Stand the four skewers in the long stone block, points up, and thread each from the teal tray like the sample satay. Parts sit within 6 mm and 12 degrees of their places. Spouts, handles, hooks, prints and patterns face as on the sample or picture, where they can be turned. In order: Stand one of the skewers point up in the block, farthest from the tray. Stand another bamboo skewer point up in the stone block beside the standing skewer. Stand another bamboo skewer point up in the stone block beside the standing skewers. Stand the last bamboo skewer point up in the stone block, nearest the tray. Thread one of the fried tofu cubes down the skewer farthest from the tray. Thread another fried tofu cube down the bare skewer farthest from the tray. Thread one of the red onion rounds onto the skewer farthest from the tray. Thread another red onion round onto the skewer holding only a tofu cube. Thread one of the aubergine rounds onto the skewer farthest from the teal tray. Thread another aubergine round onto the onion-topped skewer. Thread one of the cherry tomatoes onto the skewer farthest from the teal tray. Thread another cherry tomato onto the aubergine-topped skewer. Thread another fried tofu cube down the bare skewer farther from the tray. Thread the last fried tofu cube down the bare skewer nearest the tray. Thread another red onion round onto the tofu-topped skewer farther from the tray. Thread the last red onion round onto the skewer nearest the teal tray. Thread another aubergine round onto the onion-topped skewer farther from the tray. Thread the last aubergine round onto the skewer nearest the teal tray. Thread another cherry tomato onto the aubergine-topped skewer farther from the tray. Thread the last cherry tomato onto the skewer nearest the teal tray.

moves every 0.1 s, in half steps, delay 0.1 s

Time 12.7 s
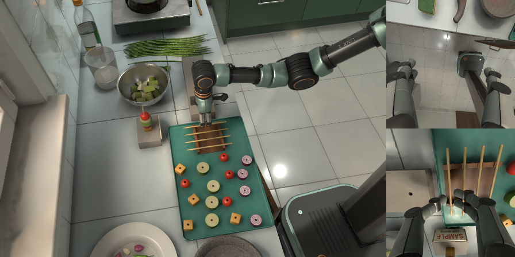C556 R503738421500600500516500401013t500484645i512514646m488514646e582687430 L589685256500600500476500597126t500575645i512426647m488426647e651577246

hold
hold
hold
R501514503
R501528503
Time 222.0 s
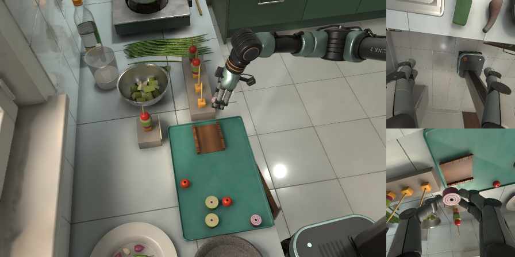C556 R513708423468595495495493400029t500477645i512523646m488523647e608669443 L589685216500600500478500598126t500575645i512426647m488426647e651577205

R470460596502508501500
R470468596500510500500
R469476598500510500500
R471484594502508501500t500507498i500495498m500493498
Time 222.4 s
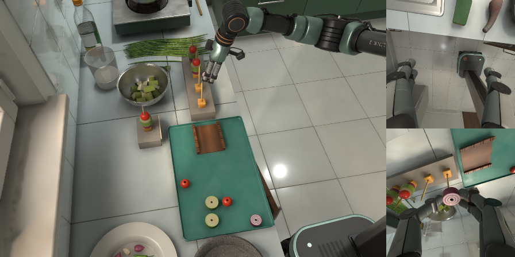C556 R505699447468595497487493401029t500477645i512523646m488523647e600662443 L589685216500600500478500598126t500575645i512426647m488426647e651577205

R476490576502506501500t500508498i500494498
R484496552502506501500m500492498
R493498527i500495499
Rt500506498i500496499m500493498
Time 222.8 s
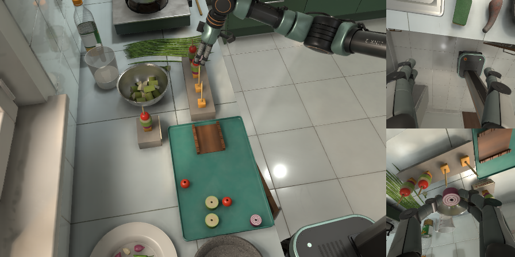C556 R500698462468595498483492402028t500477645i512522646m488522647e593659439 L589685216500600500478500598126t500575645i512426647m488426647e651577205

Rt500505499i500497500m500495499
hold
hold
hold
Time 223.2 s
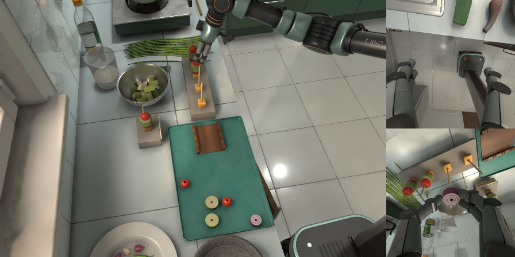C556 R500697462468595499483493402028t500477645i512522646m488522647e593659439 L589685216500600500478500598126t500575645i512426647m488426647e651577205

R503498497
hold
hold
hold
hold
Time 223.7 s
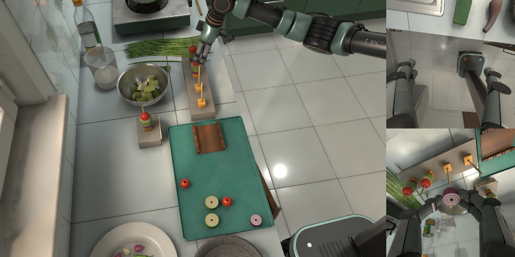C556 R500698462468595499483493402028t500477646i512522646m488523647e593659439 L589685216500600500478500598126t500575645i512426647m488426647e651577205

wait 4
R505512498t500508498i500496499m500493498
R505528498503500499500t500514495i500491497m500488496
R504534500t500520492i500486495m500483494
R503534499502500501500t500520492i500485495
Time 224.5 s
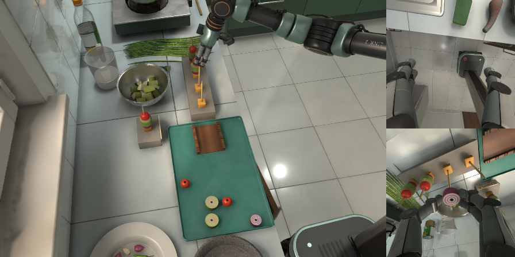C556 R501702462469595500483494402027t500478645i512521646m488522647e594660439 L589685216500600500478500598126t500575645i512426647m488426647e651577205

R503536499t500520492i500485495m500482494
R502536501
R502540501t500521492i500485495m500481494
R500552500t500523490i500483494m500479493
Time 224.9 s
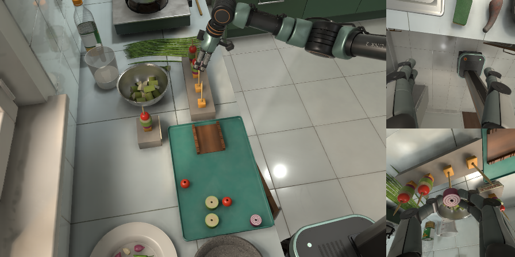C556 R501707462467594501483495402025t500479645i512520645m488521646e594663438 L590685216500600500478500598126t500575645i512426647m488426647e651577205

R499568502t500526488i500480493m500478492
R500580504t500527487i500479493m500477492
R501586503
R503588503
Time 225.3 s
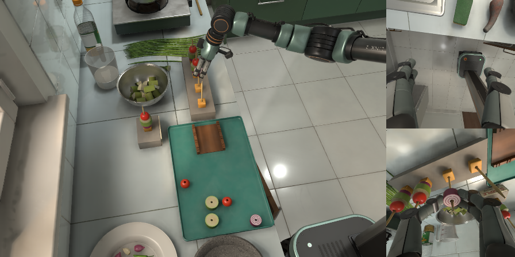C556 R500718462467594501483495402024t500480644i512520645m488522646e593666435 L590685215500600500478500598126t500575645i512426647m488426647e650577205

R504588501
R506582502
R506572500
R504556500
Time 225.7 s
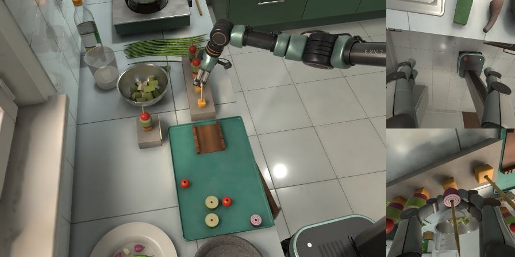C556 R500730462467594501483495402024t500480644i512520645m488522646e592669432 L590685215500600500478500598126t500575645i512426647m488426647e651577205

R504540500
hold
hold
R506522500
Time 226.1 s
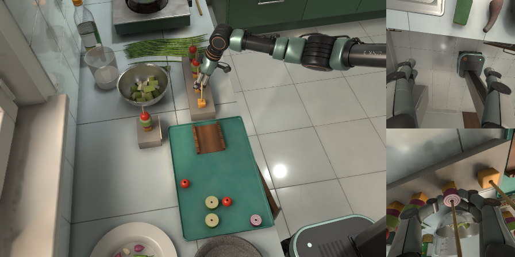C556 R500733462467594501483495402024t500480644i512520646m488522646e591669431 L590685216500600500478500598126t500575645i512426647m488426647e651577205

hold
hold
R504510501t500514495i500489497m500488497
R504502501t500499500i500499500m500499500
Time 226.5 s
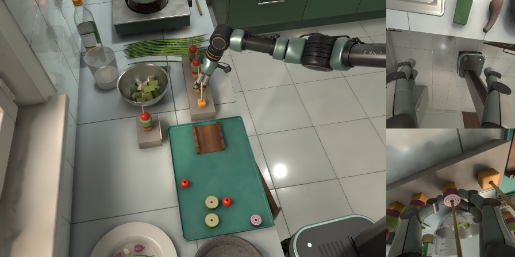C556 R500733462467594501483495402024t500480644i512520646m488522646e591669431 L590685216500600500478500598126t500575645i512426647m488426647e651577205

R504498501t500499500i500501500m500501500
R504496501t500498500i500502500m500502500
Rt500498500i500503500m500503500
R506494500t500498500i500503500m500503500
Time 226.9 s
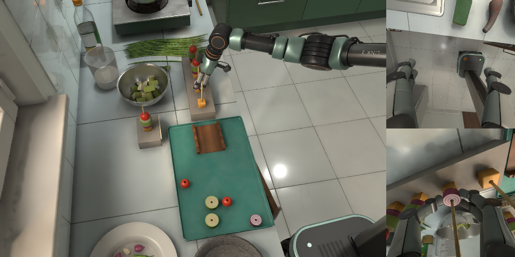C556 R500733462468595501483495402030t500477644i512523646m488525647e592669431 L589685216500600500478500598126t500575645i512426647m488426647e651577205

R515482500t500498500i500503500
R529472499
R552474495500498500500t500498500i500502500
R571484485500496500500t500497501m500501500
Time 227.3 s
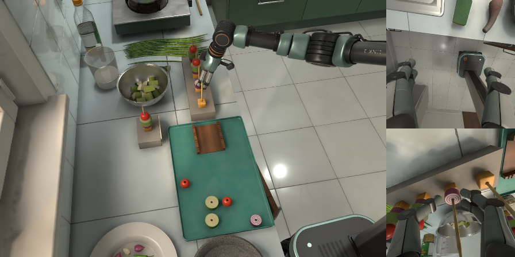C556 R504729462468595501483495402035t500475644i512526646m488527647e596669435 L589685216500600500478500598126t500575645i512426647m488426647e651577205

R567490458500488500500
R553494427498478499500t500498501i500501501
R539496403498470499500
R528498393498466499500t500499500
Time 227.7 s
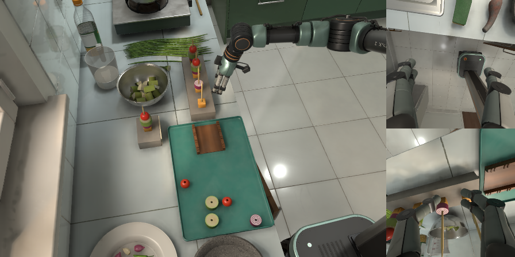C556 R517728451469595497494495400039t500472645i512527646m488528647e613665447 L590685216500600500478500598126t500575645i512426647m488426647e651577205

R524498391498466499500
R524498393498468499500
R525498394497468501500
R525498396499466502500
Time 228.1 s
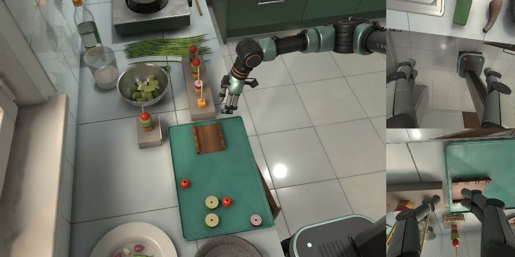C556 R522728427471595489519495402039t500471645i512528647m488528647e617667448 L589685216500600500478500598126t500575645i512426647m488426647e651577205

R523498395500466500500
R521498394498466499500
R522500392498466499500
R524500393500464500500
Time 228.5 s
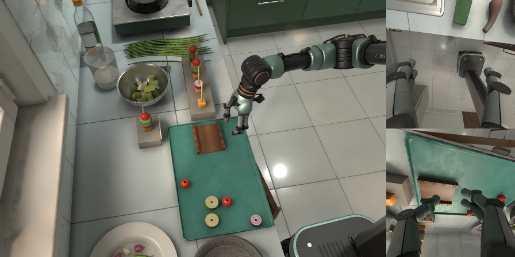C556 R527728404474595482544494410039t500471645i512528647m488528647e617678440 L589685216500600500478500598126t500575645i512426647m488426647e651577205

R522500397500462500500
R522502401500462500500
R521504409501464498500
R519504415498462499500
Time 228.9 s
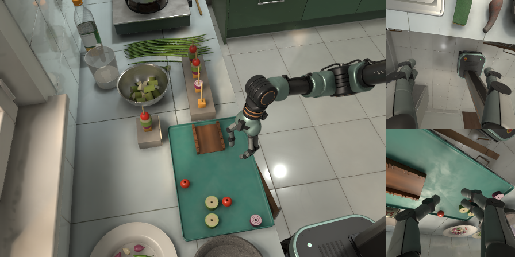C556 R532729379481595475569495428040t500471645i512528647m488528647e615695418 L589685216500600500478500598126t500575645i512426647m488426647e651577205

R516504418498462499500
R517506421500462500500
R517506425500464500500
R516508427500462500500
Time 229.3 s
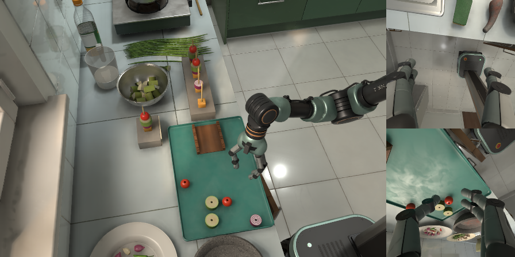C556 R535730361490595470587494451040t500471645i512528647m488528647e613702399 L589685216500600500478500598126t500575645i512426647m488426647e651577205

R515508431500462500500
R514508432500462500500
R513508434500464500500
R513510434500462500500
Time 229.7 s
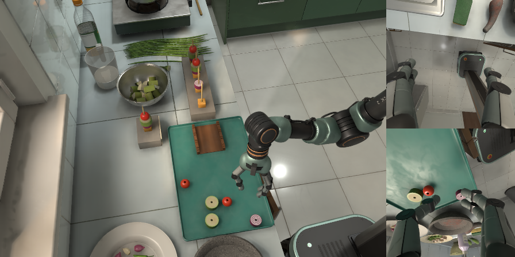C556 R539732345499595468597494478040t500471645i512528647m488528647e612704381 L589685216500600500478500598126t500575645i512426647m488426647e651577205

R515514437500462500500
R515520437500464500500
R510528452500472500500
R507534471500482500500
